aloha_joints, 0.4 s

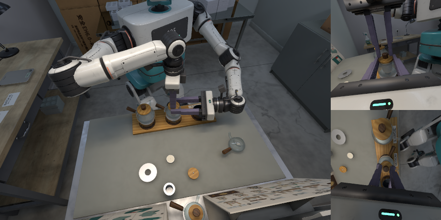R joints 109 45 -90 120 -72 94 -152, 362 -164 150, 0 0 -100, -74 67 0, 29. L joints 63 3 -69 57 -40 84 -90, 364 -161 123, -68 -72 -12, -73 68 0, 50. Torso joints 226. Base. Camera 692 -431 648, -51 34 -79, 61 79 -4
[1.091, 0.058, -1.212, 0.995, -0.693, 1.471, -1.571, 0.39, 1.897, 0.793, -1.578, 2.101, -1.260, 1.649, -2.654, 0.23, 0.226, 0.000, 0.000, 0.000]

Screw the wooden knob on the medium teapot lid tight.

[1.091, 0.058, -1.212, 0.995, -0.693, 1.471, -1.571, 0.35, 1.897, 0.793, -1.578, 2.101, -1.260, 1.649, -2.654, 0.12, 0.226, 0.000, 0.000, 0.000]
